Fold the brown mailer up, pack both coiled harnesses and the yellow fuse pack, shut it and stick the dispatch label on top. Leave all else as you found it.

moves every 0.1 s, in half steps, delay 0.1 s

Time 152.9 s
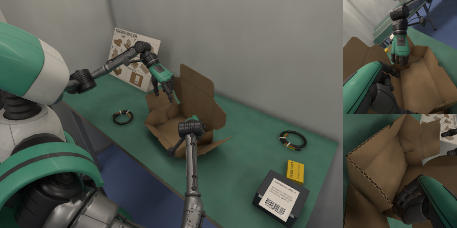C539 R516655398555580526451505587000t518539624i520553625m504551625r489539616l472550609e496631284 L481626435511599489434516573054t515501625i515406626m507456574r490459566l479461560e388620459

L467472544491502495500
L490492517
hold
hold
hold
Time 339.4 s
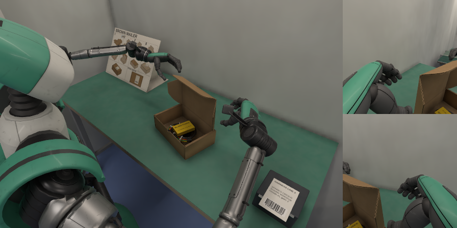C539 R540616387463566565557461572062t515508624i521585625m504585625r488586622l472588609e496618271 L492616461545566440411539476061t515491624i521415625m504415625r487414622l472412609e365596468

R508506515504468480500 L516504502518532486500e550538500
R510502515504468480500 L518504502516532486500e555534496
R510502515504468480500 L518502502516532486500e559526495
R509500513507470479500 L518502502516532488500e564526489
R507502513504472480500 L516502502515528490500e562522487
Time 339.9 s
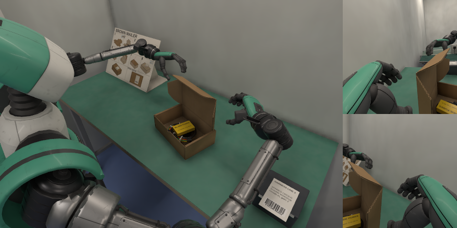C539 R542617391458570558530451582062t515508624i521585625m504585625r488586622l472588609e500621286 L495616461536570439414550506061t515491624i521415625m504415625r487414622l472412609e379604468

R505500509503482488500 L510500499509518493500
hold
hold
L498498500
hold
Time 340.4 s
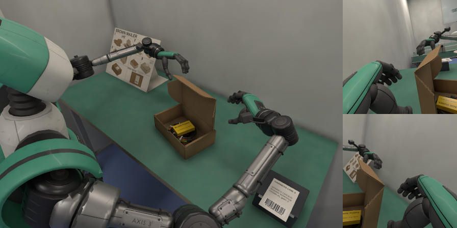C539 R542618392457573554514446583062t515508624i521585625m504585625r488586622l472588609e502620294 L497617462532573439418554522061t515491624i521415625m504415625r487414622l472412609e388607466

hold
R476506517498500502500 L503506472500500502500
R454510533498500504500 L509510445498500504500
R443512540498500504500 L510512433498500504500
R445512538498498504500 L510510435498498504500
R452508535500498500500 L511508441498500500500
